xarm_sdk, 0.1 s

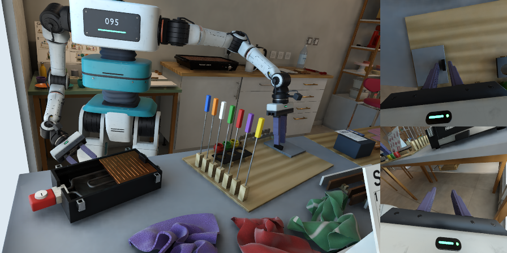R 298 -33 676, 42 82 -39, 71 -56 -43, 50. L 187 719 814, 21 15 -97, 58 -82 0, 29. Base. Camera 1137 244 1241, -92 8 -38, 4 99 11
right.set_servo_cartesian([297.7, -33.3, 676.0, -132.7, -54.6, 9.9])
right.set_gripper_position(332)
left.set_servo_cartesian([187.0, 718.7, 813.6, -180.0, -15.0, 35.2])
left.set_gripper_position(196)
base.move(0.0, 0.0, 0.0)

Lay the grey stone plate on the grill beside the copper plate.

right.set_servo_cartesian([297.9, -33.2, 675.9, -132.7, -54.6, 9.9])
left.set_servo_cartesian([187.2, 718.7, 800.8, -180.0, -15.0, 35.2])
